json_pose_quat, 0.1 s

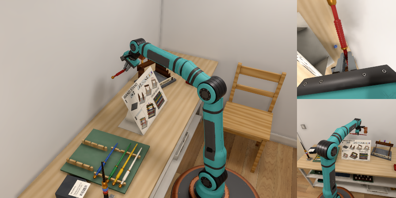R 797 -232 1072, 46 -7 -89, 87 -15 46, 9. Camera -17 1121 2004, 34 -72 -60, -90 -44 2
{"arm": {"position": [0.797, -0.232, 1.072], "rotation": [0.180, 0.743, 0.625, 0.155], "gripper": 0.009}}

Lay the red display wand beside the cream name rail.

{"arm": {"position": [0.793, -0.299, 1.072], "rotation": [0.188, 0.753, 0.612, 0.154], "gripper": 0.000}}
